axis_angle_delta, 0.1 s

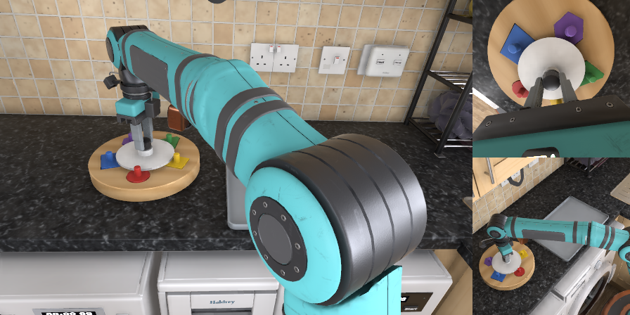R 725 365 81, 0 0 -100, 93 -36 0, 31. Camera 49 201 476, 83 -8 -55, -7 -100 5

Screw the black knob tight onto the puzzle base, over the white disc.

position: 0.0 0.0 -0.1; rotation: 0.00 0.00 -1.00 26.0; gripper: 2.6
